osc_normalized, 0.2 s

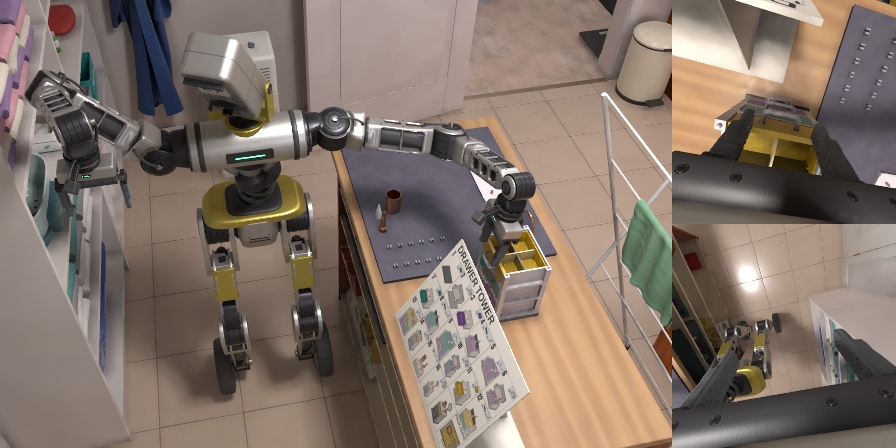R 322 -336 458, 0 0 -100, 0 -100 0, 110. L 404 542 205, 0 -17 -99, -100 -3 0, 66. Base. Camera 1485 -52 1547, -67 13 -73, 20 98 -1

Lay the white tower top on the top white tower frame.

[0.000, 0.000, 0.000, 0.000, 0.000, 0.000, -1.00, -0.045, 0.016, 0.189, 0.013, -0.005, 0.015, -0.21, 0.000, 0.000, 0.000]
